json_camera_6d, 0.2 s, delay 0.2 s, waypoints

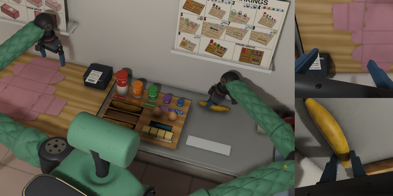R 310 30 1797, -35 52 78, -41 67 -63, 28. L -452 -187 1700, -1 68 73, -85 -39 35, 110. Camera 1359, 1 -68 -73
{"right": {"position": [0.310, 0.030, 1.797], "rotation": [0.846, 0.532, 0.018, -0.405, 0.666, -0.627], "gripper": 0.028}, "left": {"position": [-0.452, -0.187, 1.700], "rotation": [-0.522, 0.619, -0.586, -0.853, -0.386, 0.352], "gripper": 0.110}}

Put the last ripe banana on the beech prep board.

{"right": {"position": [0.300, 0.024, 1.775], "rotation": [0.842, 0.539, 0.014, -0.415, 0.664, -0.622], "gripper": 0.023}, "left": {"position": [-0.451, -0.187, 1.700], "rotation": [-0.522, 0.620, -0.586, -0.853, -0.385, 0.353], "gripper": 0.110}}
